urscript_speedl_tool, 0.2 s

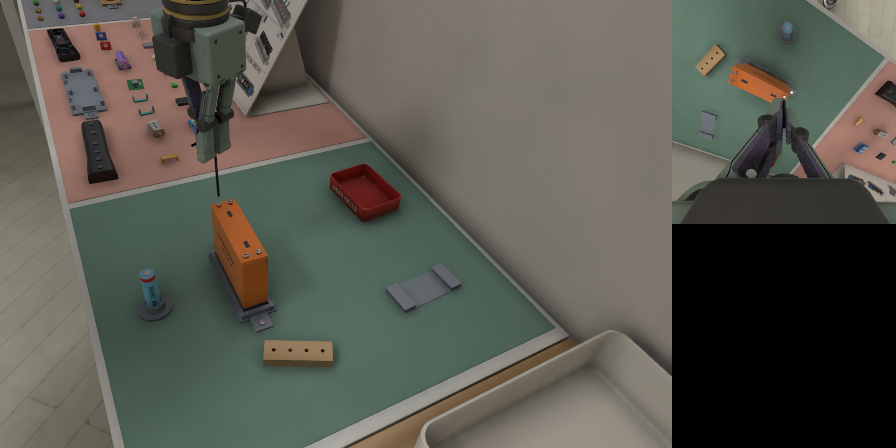R -122 344 520, 0 100 0, -82 0 57, 2. Base. Camera 551, 6 66 75, 100 -9 0

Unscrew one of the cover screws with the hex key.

speedl(in_tool([-0.005, 0.010, 0.000, 0.00, 0.02, 2.17]), a=5)
rq_move(255)
set_base([0.000, 0.000, 0.00])
